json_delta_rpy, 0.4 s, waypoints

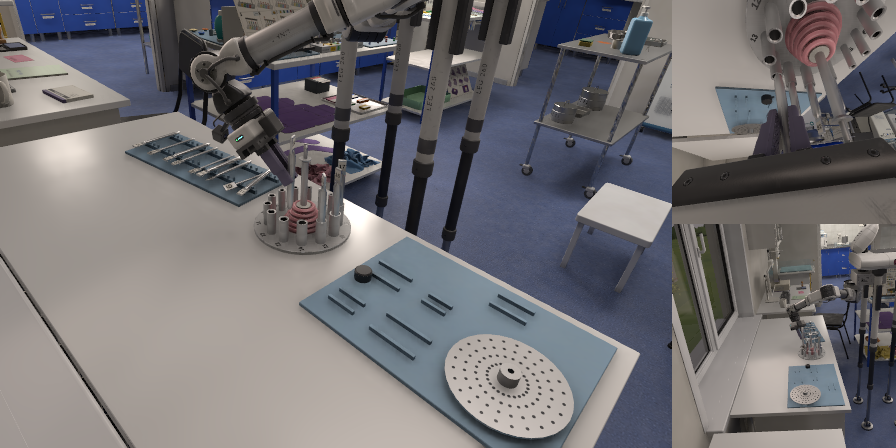R 633 179 150, -29 56 -77, -89 -46 -1, 13. Base. Camera 1138 751 529, -64 -56 -53, -69 72 7

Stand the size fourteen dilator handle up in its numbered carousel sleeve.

{"arm": {"position": {"x": -9.3, "y": 27.3, "z": -1.9}, "rotation": {"roll": 1.1, "pitch": 0.5, "yaw": 1.3}, "grip": 0.00}}
